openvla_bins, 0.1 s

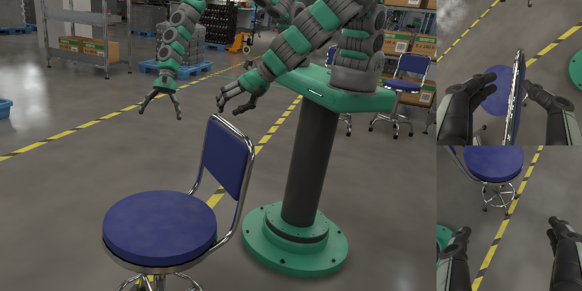R -227 -127 1364, -13 97 -23, -98 -16 -14, 126, tips 0 -75 146, 12 74 147, -12 74 147. L 32 -109 1020, -62 55 55, 75 22 62, 42, tips 0 30 145, 12 -29 146, -12 -29 147. Camera 1122, 9 -92 -39

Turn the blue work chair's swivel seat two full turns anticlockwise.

128 128 128 128 128 128 255 128 128 128 128 128 128 128 128 128 128 129 129 128 134 130 85 128 128 128 128 128 128 128 128 128
